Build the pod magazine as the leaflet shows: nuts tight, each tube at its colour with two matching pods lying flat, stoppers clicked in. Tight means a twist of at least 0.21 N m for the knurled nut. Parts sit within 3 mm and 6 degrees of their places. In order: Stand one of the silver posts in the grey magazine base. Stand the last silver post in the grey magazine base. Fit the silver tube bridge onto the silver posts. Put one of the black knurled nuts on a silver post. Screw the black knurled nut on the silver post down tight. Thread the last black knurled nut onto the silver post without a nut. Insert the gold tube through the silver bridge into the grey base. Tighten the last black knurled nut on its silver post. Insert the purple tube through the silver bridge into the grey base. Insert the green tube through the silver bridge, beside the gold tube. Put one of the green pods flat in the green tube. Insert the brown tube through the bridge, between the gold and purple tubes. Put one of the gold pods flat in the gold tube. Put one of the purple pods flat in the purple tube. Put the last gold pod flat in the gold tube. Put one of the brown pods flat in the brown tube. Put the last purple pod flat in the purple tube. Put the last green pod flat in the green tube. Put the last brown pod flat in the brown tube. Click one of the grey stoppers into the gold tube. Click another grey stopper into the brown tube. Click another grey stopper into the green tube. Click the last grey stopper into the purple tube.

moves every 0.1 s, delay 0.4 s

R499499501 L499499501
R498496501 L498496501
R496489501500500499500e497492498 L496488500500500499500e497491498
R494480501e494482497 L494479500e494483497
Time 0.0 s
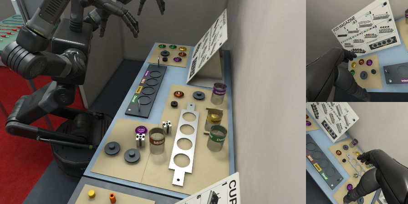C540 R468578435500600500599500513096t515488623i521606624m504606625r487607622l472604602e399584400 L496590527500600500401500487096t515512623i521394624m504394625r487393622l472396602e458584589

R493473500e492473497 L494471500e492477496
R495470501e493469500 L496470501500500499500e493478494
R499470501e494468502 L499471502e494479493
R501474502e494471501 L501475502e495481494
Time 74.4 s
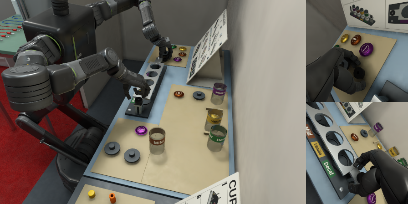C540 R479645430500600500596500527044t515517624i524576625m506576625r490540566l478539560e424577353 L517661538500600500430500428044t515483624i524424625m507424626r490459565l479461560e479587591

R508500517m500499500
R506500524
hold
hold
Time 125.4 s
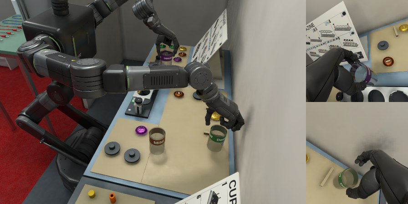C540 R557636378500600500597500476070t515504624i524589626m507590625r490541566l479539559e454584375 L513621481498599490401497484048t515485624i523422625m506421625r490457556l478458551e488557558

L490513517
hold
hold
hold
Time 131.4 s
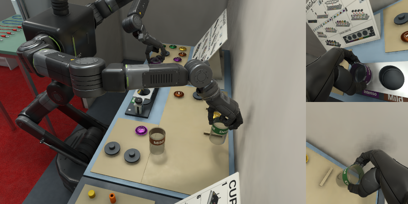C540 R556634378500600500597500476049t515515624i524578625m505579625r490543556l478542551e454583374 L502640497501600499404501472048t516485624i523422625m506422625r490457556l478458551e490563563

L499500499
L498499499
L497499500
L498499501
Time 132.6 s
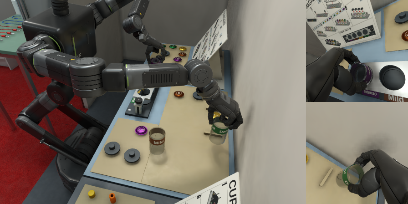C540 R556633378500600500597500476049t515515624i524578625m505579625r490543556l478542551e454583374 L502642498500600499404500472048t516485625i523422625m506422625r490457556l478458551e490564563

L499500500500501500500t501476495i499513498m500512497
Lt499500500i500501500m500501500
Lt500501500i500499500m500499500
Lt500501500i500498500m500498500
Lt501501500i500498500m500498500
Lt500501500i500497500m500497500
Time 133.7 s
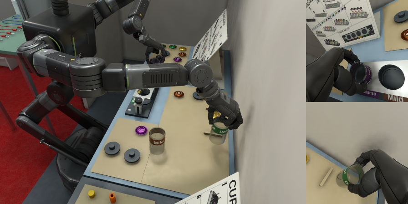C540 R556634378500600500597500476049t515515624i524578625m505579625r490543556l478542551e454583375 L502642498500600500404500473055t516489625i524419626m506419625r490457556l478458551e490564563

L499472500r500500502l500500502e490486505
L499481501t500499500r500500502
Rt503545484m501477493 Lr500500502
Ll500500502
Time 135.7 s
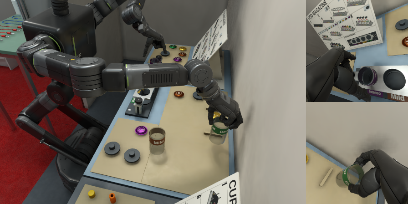C540 R556633378500600500597500476049t514515624i524578625m507579625r490543556l478542551e454583375 L502631498500600499404500473069t515512623i516398625m506457576r490460566l479461559e486558566

R459492538502500500500 L518512552500491500500t500488487i501509486e475523539
R459492536502500500500 L517512550501491500500t501485495i501510499m500500499r500500499e475527537
R458492536503500501500 L517511551501491500500t500501500i500498500m500499500r500500501e474532534
R459491536 L516510550501490500500t500501497i500500496r500500501
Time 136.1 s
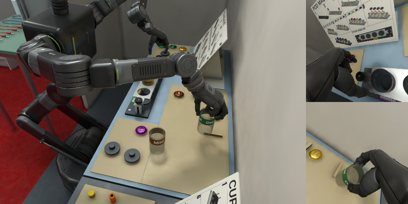C540 R544631389501600501597500476049t516515625i524578625m507579625r490543556l478542551e445577367 L507634513500600499407500464051t515500624i515410626m506457574r490460566l479461559e481565580

R459491537502500500500 L517511551500490499500t500495497i501508496m500500499r500500499e472531528
R458491537502500500500 L516511548500491499500t501478494i502522495m500500497r500500497l501499498
R458492537 L514510544501492500500t499501496i499499497m500500501r500500499l500500501
R459491537502500501500e497485504 L513507538501493500500t500497499i500502497m500501500r500500499l500500499
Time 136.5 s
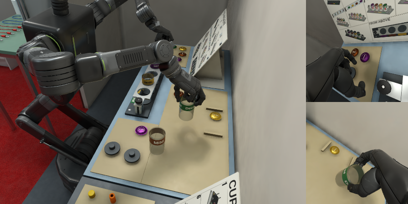C540 R528628404502600504597500476049t516515625i524578625m507579625r490543556l478542551e438573363 L515640533499600500412499452032t516485618i515419621m506457574r490460566l479461559e470576596

R459492536503500500500 L512507535501494499500t500507497i500495494m500500502r500500502l500500501
R460492535 L511507535500494499500t500503495i500497495
R460494535502500500500 L511508535500493500500t499508498i499492500
R465500531 L512509535500493500500i499492503
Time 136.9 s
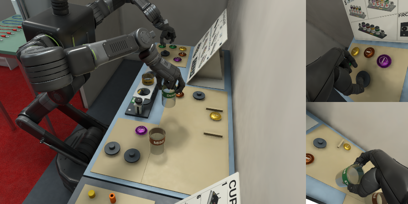C540 R512625419502600507597500475049t516515625i524578625m507579625r490543556l478542551e434569362 L522644553499600500419499442016t516475613i516432614m506456572r490460564l479461558e460587606

R471510525502499501500 L512512534501494499500
R480512517 L510517530501495499500t500501501
R490508508 L508523524500495499500
L505522515500497500500
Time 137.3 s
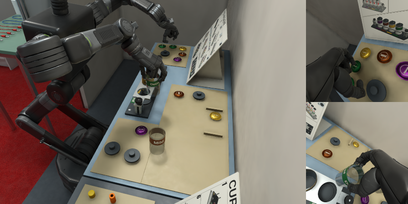C540 R496623434503599510597500475049t516515625i524578625m507579625r490543556l478542551e435563365 L527648568499600499424499435028t515484609i516423609m506456574r490460566l479461559e454591609

L502512507
hold
hold
hold
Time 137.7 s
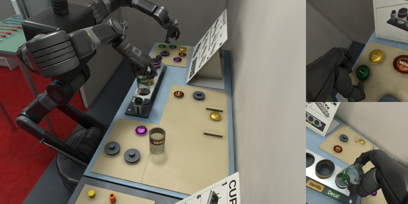C540 R488626442502599511597501476049t516515625i524578625m507579625r490543556l478542551e438563368 L531655580500600500430499429035t515488611i515419612m506456574r490460566l479461559e452594610

hold
hold
hold
R500499498 L500498498
hold
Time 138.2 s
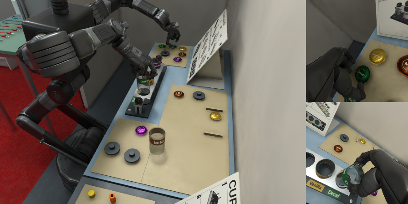C540 R488626442502599511597501476049t516515625i524578625m507579625r490543556l478542551e438563368 L532658582499600500430500428035t515488611i515419612m506456574r490460566l479461559e452594610

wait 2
R498502499499501500500
R498504499e502497503
R498506499499500500500
R499505499
R498504497
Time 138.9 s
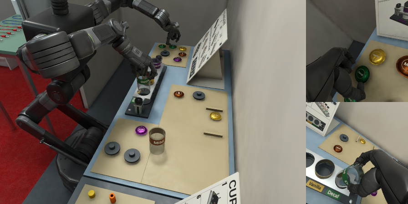C540 R488626441502599511597501476049t516515625i524578625m507579625r490543556l478542551e438563367 L532658582499600500430500428035t515488611i515419612m506456574r490460566l479461559e452594610

R498503495
R498502495
R499502499499500500500
R501502506493500501500
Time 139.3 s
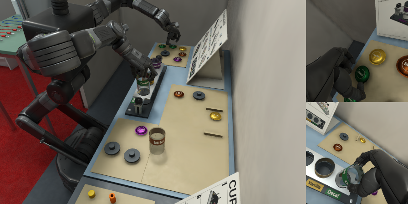C540 R488629441502599510597501476049t516515625i524578625m507579625r490543556l478542551e439563368 L532658582499600500430500428035t515488611i515419612m506456574r490460566l479461559e452594610

R502501512488500502500 L499499500
R502500510490500502500
hold
hold
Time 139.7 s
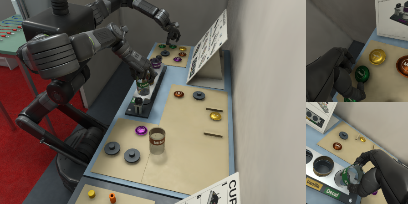C540 R487630440502600510597501476049t516515625i524578625m507579625r490543556l478542551e439564367 L532658582500600500430500428035t515488611i515419612m506456574r490460566l479461559e452594610

hold
hold
hold
R499509501
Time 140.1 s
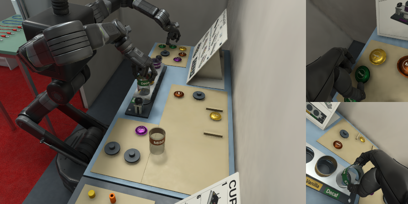C540 R488631444499600498597500476049t516515625i524578625m507579625r490543556l478542551e445560376 L532659582499600500430499428035t515488611i515419612m506456574r490460566l479461559e452594610

R499518500
R499524499
R500522499
R499515499500500500500
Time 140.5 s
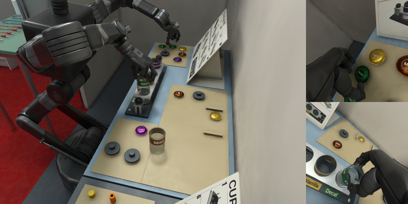C540 R488631443499600498597500476049t516515625i524578625m507579625r490543556l478542551e445560376 L532658582500600500430500428035t515488611i515419612m506456574r490460566l479461559e452594610

R499507498
hold
R500499500
R500499501
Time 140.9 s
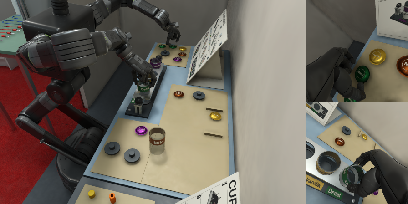C540 R488639443499600498597500476049t516515625i524578625m507579625r490543556l478542551e449565376 L532658582499600500430500428035t515488611i515419612m506456574r490460566l479461559e452594610

R499499501
R498499500
hold
R498500498
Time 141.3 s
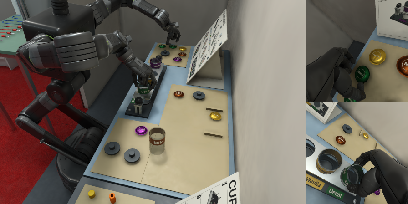C540 R488641443499600498597501476049t516515625i524578625m507579625r490543556l478542551e449566376 L532658582500600500430500428035t515488611i515419612m506456574r490460566l479461559e452594610

R499500498
R500502498
R500502500
R499502500
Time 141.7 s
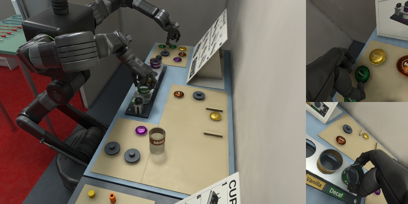C540 R488641443499600498597501476049t516515625i524578625m507579625r490543556l478542551e450566377 L532658582499600500430500428035t515488611i515419612m506456574r490460566l479461559e452594610

hold
hold
hold
hold
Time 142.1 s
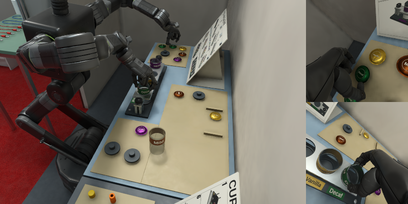C540 R488642443499600498597501476049t516515625i524578625m507579625r490543556l478542551e450567376 L532658582499600500430500428035t515488611i515419612m506456574r490460566l479461559e452594610

Rt502524495i498488498m499488497 L499508499
Rt499500500i500499500m500499500 L498517500
Rt500499500i500501500m500501500 L498519500
Rt500499500i500502500m501502500 L499512500
Rt500499500i500502500m500502500 L499505499
Rt500499500i500503500m500503500
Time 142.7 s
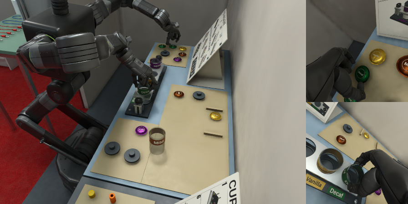C540 R488642443499600498597500476049t516515625i524579625m507579625r490543556l478542551e450567377 L532659582500600500430500428035t515488611i515419612m506456574r490460566l479461559e452594610

Rt500492499i500508500m500508500r500499504l500499503 L499501499500500500500
R500496499t500490500i499511500m500510500e498494501 L499501500
R501478498t500493500i499507500m499507500r500498507l501498506
R501459494i499501500m499501500l500499503
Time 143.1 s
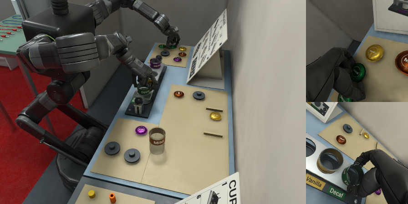C540 R488642443499600498597500476055t516512625i524581625m507582626r490543556l478542551e450567377 L532665582500600500430500428035t515487611i515419611m506456574r490460566l479461559e453594610

R503453482t499501500r499500503 Lt501500501i500499501
R505461469r500500502l500500502
R509478457r500500502
R511492450
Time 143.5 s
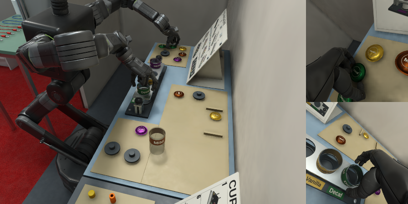C540 R488639443499600498597501476073t516503624i524591625m507591626r490542560l478540554e449564377 L532665582500600500430500428035t515488610i515419611m506456574r490460566l479461559e453594610

R511503446r500500502l500500502e464519467
R511507446501500500500r500499501e465520472 Lt501501501
R511508447l501500501e467520476
R511508447e469521479
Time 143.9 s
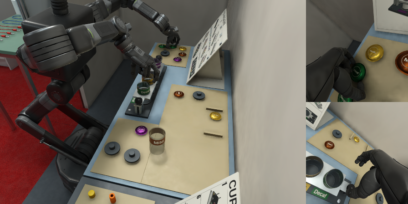C540 R490624432499600498597500476071t515504624i523589626m506590626r490541564l478540557e436560367 L532665582500600500430500428034t515487611i515419612m506456574r490460566l479461559e453594610

R511509447500500499500e471519483
R511509447
R511509449
R510510451
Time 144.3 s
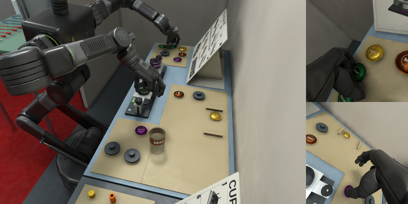C540 R495626411499600499597501476071t515504624i523589626m506589626r490540566l478540559e422569355 L532665582500600500430500428034t515487611i515419612m506456574r490460566l479461559e453595610

R509513457 Lt501502500i499499501
R507515465
R504510479500500499500 L499502500
R501504492
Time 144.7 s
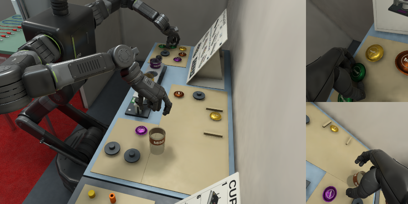C540 R499630390499600500597501476071t515504624i523589626m506589626r490540566l479540559e411576350 L532664582500600500430500428034t515487611i515419612m506456574r490460566l479461559e453595610

hold
R500499501
hold
Li500498501
